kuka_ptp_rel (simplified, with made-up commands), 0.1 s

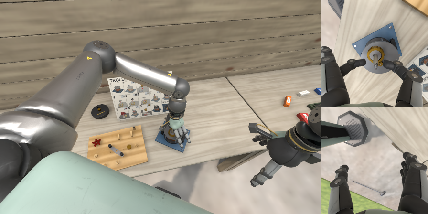R joints -40 128 53 144 -69 21 -169, 350 -236 1182, 0 1 -100, 97 -26 -1, 126, tips 0 -75 145, 23 74 147, 0 74 147, -23 74 147. L joints 91 21 -112 103 -68 -4 46, 468 75 977, 0 0 -100, 57 82 0, 36, tips 0 28 129, 23 -99 132, 0 -26 130, -23 -103 129. Torso joints 886. Base. Head 20 51. Camera 127 25 1607, 59 22 -78, 34 -94 0

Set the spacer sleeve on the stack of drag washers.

L: GRIP(50.2)
L: SET_thumb({thumb_x 0.0, thumb_y 10.0, thumb_z 9.0})
L: SET_middle({middle_x 0.0, middle_y -10.0, middle_z 9.0})
